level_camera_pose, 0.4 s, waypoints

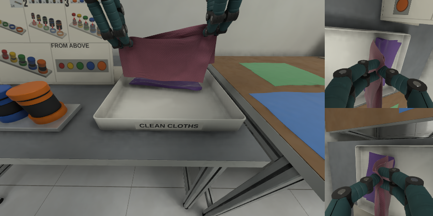R 108 19 297, 11 90 43, 6 43 -90, 0, tips 0 -6 144, 12 7 146, -12 6 145. L -89 43 298, 12 90 43, -6 -42 90, 0, tips 0 7 144, 12 -6 145, -12 -4 146. Base. Head 0 40. Camera 196, 0 64 77, 100 0 0
R527505324511590543506543410000t500500500i500500500m500500500 L478511324512590543494458590000t500500500i500500500m500500500 B500500500 E500500

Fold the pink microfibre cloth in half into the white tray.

R527508323517589543509542410000t500511495i500489496m500494497 L479517323518589543491458590000t500489495i500507497m500510495
